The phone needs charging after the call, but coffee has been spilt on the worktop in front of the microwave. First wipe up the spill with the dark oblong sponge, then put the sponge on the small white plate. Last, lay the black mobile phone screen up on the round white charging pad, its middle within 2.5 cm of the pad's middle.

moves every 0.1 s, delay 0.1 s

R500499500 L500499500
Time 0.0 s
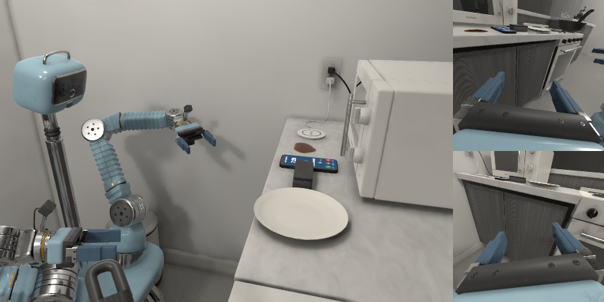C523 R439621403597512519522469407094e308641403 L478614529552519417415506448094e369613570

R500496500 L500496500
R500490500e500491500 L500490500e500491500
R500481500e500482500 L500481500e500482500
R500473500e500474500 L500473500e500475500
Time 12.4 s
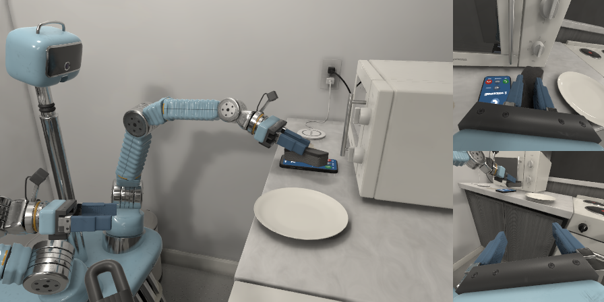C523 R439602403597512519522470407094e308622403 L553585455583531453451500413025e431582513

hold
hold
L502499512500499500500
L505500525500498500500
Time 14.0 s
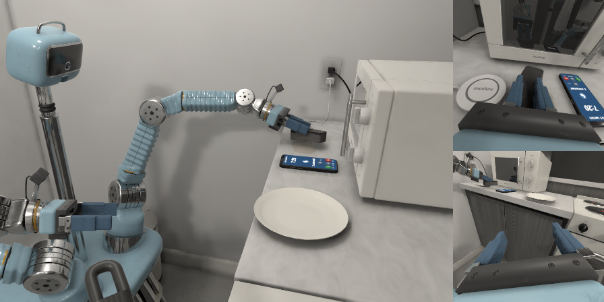C523 R439602403597512519522469407094e308622403 L568594515588531464463500407025e437583540

L497514499
L493504490
L492491486
L492479485
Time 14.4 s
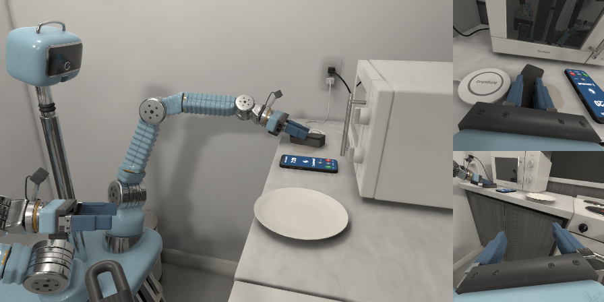C523 R439602403597512519522469407094e308622403 L567597513588531465463500407025e435583541

L492471487
L494471492
L496481496
L498490499
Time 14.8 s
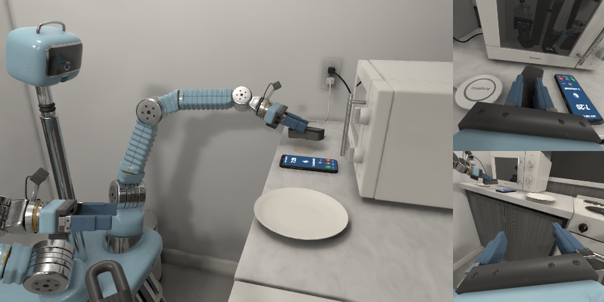C523 R439602403597512519522469407094e308622403 L565587509588531465463500407025e435582537

hold
hold
hold
L497499488500502500500
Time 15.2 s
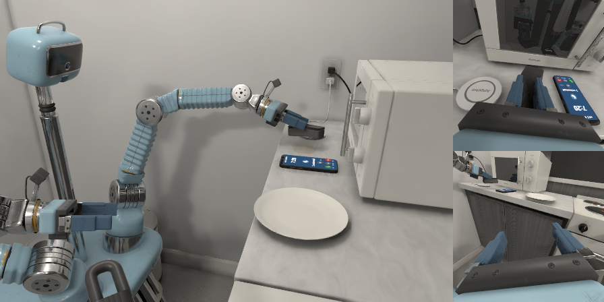C523 R439602403597512519522469407094e308622403 L565587509588531464463500407025e434582537

L494499474500505500500
L490500455500509500500
L487499445501511501500
L484500436501512501500
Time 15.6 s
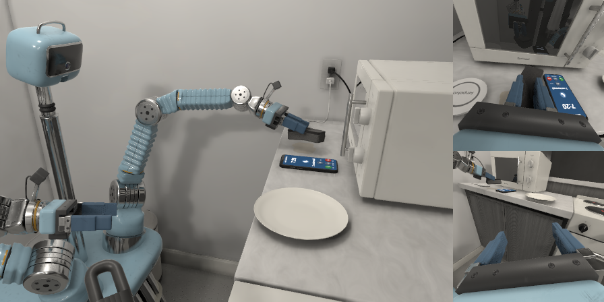C523 R439602403597512519522469407094e308622403 L562587495584532456454500411025e435582534

L484499435501513501500
L484499435500513500500
L485500436500513500500
L484500435500513501500
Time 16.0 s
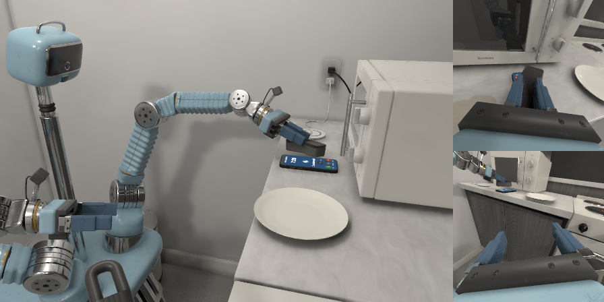C523 R439602403597512519522469407094e308622403 L555588467575533442438501421025e436582528

L484500436500513501500
L484499437500513501500
L484499437500513500500
L483499436501513500500
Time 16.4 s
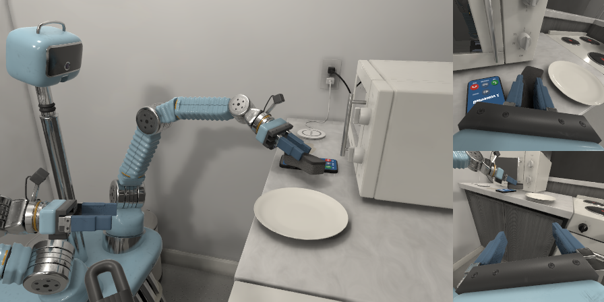C523 R439602403597512519522469407094e308622403 L550588446565535432428500431025e441585518

L483499437500512500500
L483499436500513501500
L484500438500513501500
L486504442500512500500
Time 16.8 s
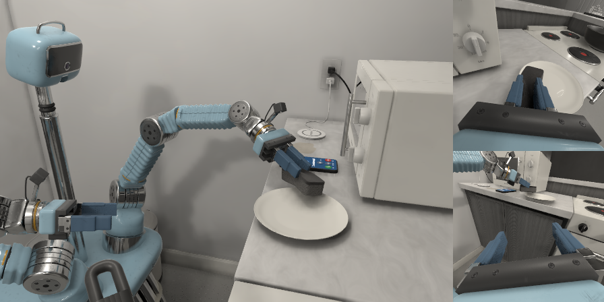C523 R439602403597512519522470407094e308622403 L543589418551536422416500446025e447592505

L487508449500509500500
L490513463499506500500
L493516478
L497511492
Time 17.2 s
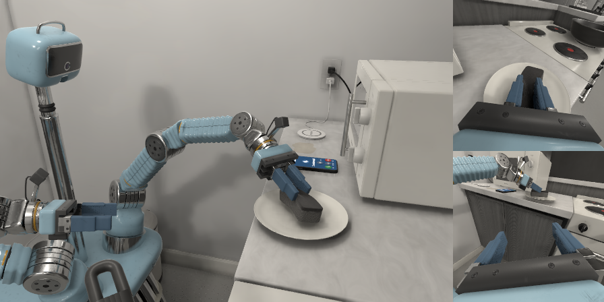C523 R439602403597512519522470407094e308622403 L540594406545536418412500452025e451598497

hold
hold
L500500501
hold
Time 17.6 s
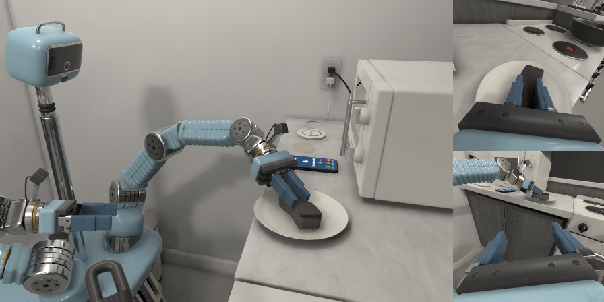C523 R439602403597512519522470407094e308622403 L539595405545536418412500452025e451597497

L500500501501500500540
L499499501501500500540
L499499501500500500540
L499498501500500500540
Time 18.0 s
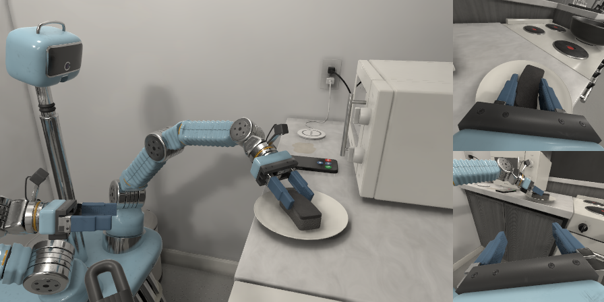C523 R439602403597512519522470407094e308622403 L539596405545536418412500452066e451598497

L500498501500500500527
hold
hold
hold
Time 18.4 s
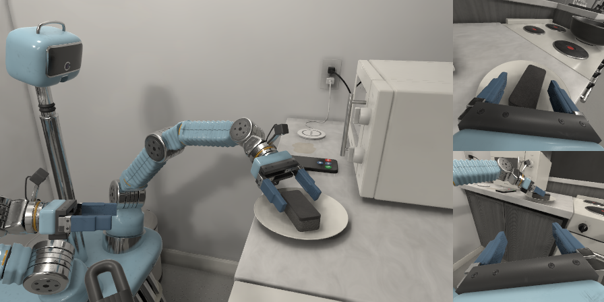C523 R439602403597512519522470407094e308622403 L540596405545536418412500452085e451598497

L497494505500500500509
L494487510
L492478519499498500500
L491473529499496500500
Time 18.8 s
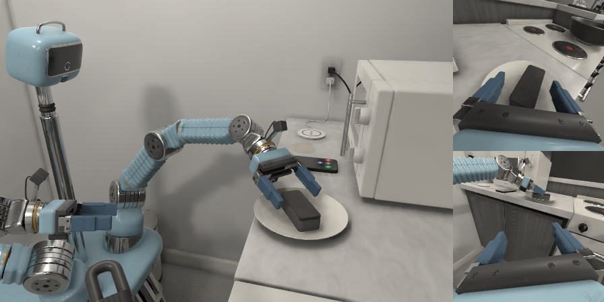C523 R439602403597512519522470407094e308622403 L538591409546536419413500451094e449595499

L495475541500492500500
L502483553500487500500
L508492560500483500500
L509496563501481501500
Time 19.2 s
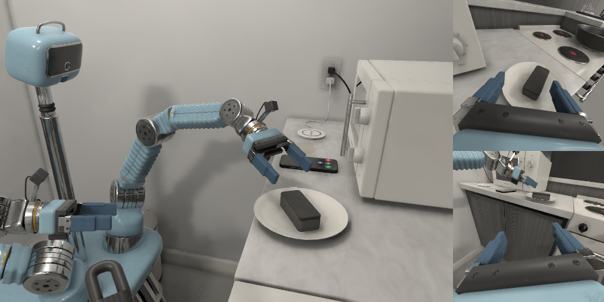C523 R439602403597512519522470407094e308622403 L538586425557536426421500439094e440587510

L509497563502480502500
L509499563503480504500
L509502562504481506500
L507504559506482508500
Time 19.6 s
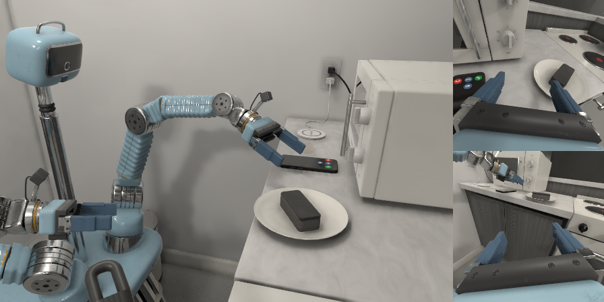C523 R439602403597512519522470407094e308622403 L542586449572541443438499421094e431582516

L506505558506482510500e489498493
L506506556507482510500e492500484
L505504549506485509500e496502481
L503503538505488507500
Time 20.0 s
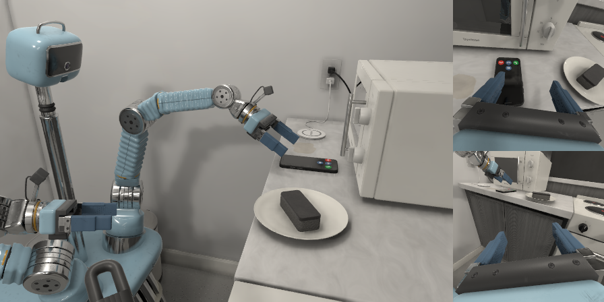C523 R439602403597512519522470407094e308622403 L545589471576554465459499409094e427581513

L502501525503492505500
L501500512
L500499505
hold
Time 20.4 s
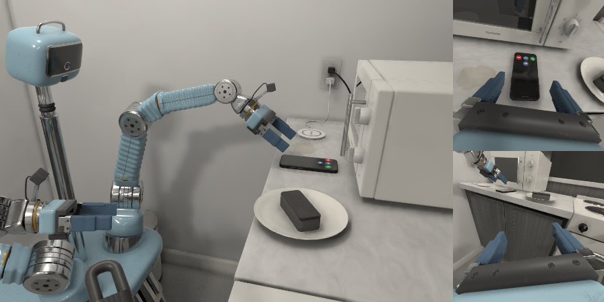C523 R439602403597512519522470407094e308622403 L546589476576557470463500407094e428581511

hold
L506502499500498500500
L515506496500497500500
L527513493500494500500
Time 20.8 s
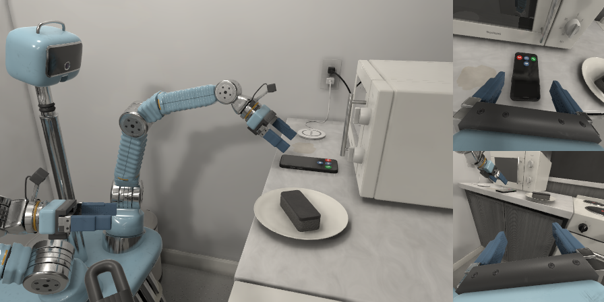C523 R439602403597512519522469407094e308622403 L548590475577558472465500406094e430583509

L534517492500493500500e529520471
L533521492500493499500e527521473
L526520494500495499500e521517481
L516517497e512510491
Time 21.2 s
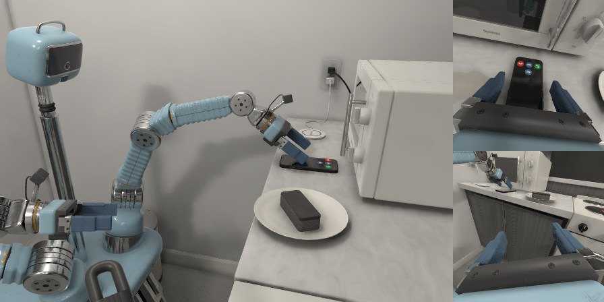C523 R439602403597512519522470407094e308622403 L561599472579558479474500403094e439590500

L510513499
L504508500
hold
hold
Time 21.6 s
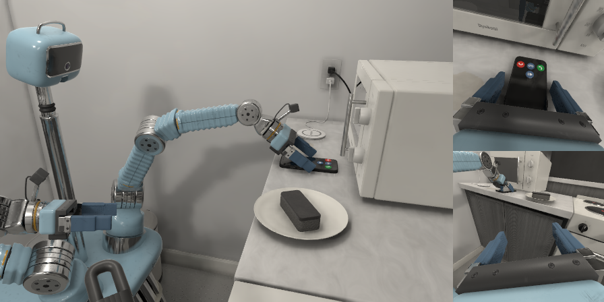C523 R439602403597512519522470407094e308622403 L563602471579557479474500403094e441591499

hold
L500499501500500500472
hold
hold
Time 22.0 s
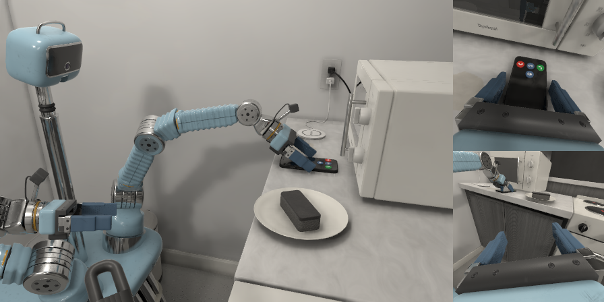C523 R439602403597512519522470407094e308622403 L563602471579557479474500403079e441591499

hold
L499497502
L498491504
L498485506
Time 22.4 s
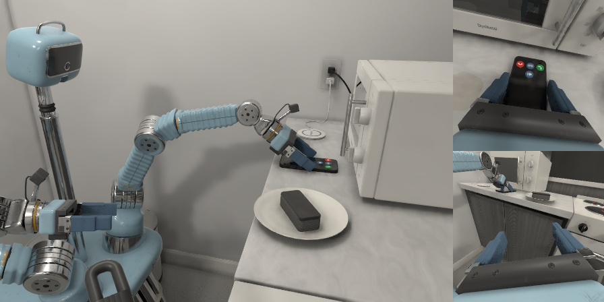C523 R439602403597512519522470407094e308622403 L563602471579558479474500403079e441591499

L497480507
L498480507
L498485505
hold
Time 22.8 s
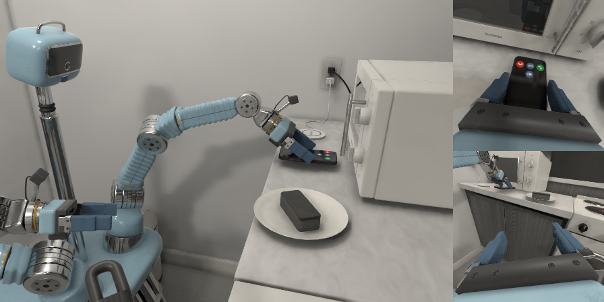C523 R439602403597512519522470407094e308622403 L562595473579558479474500403079e443591501

L499497501
hold
hold
L502498512
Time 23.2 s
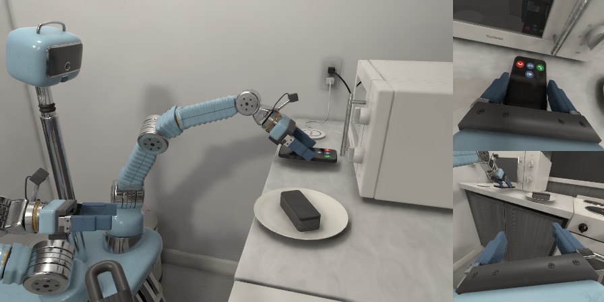C523 R439602403597512519522470407094e308622403 L562595473579558479474500403079e443591501

L505498524
L510498541
L513498550
L515499558
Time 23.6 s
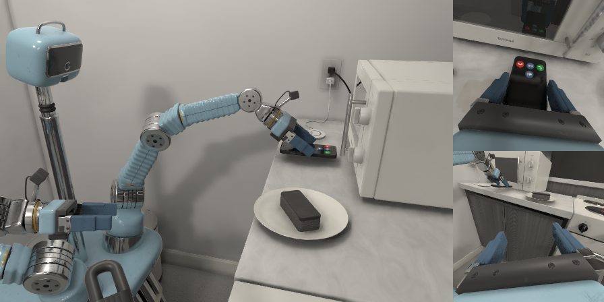C523 R439602403597512519522470407094e308622403 L566595486579558479474500403079e445590507

L515499560
L515498561
L515498560
L515499559
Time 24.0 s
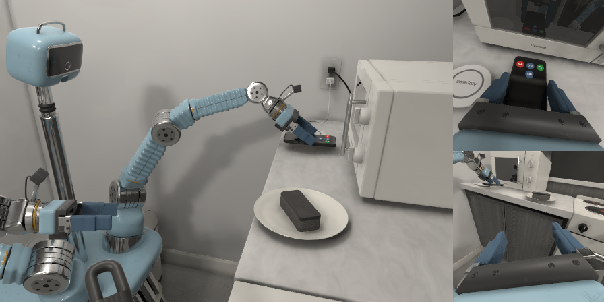C523 R439602403597512519522469407094e308622403 L572596508579558479474500404079e451591519

L515499558
L514502554
L512505547
L508509532
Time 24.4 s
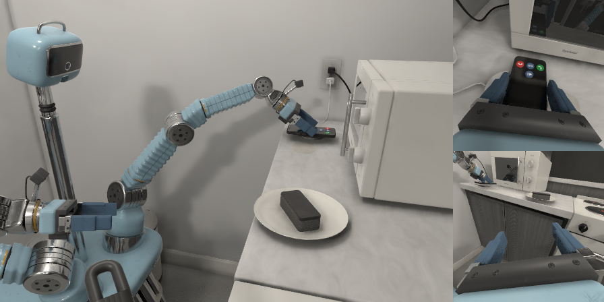C523 R439602403597512519522469407094e308622403 L578597528579558479474500404079e460596529

L504510520
L501507508
hold
L499499500
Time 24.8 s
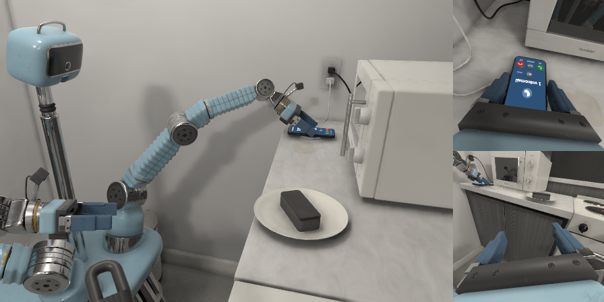C523 R439602403597512519522469407094e308622403 L579600533579557479474500403079e460597532

hold
hold
L499499500500500500515
hold
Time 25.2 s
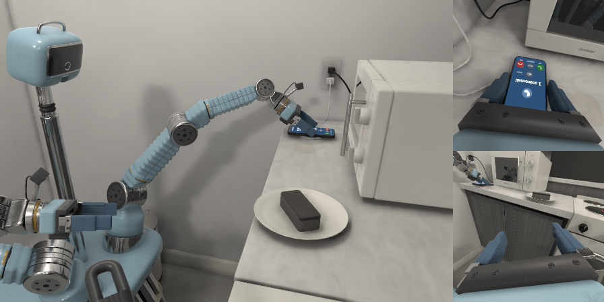C523 R439602403597512519522469407094e308622403 L579600533579557479474500403087e460597532

hold
hold
L498494501
L495487502
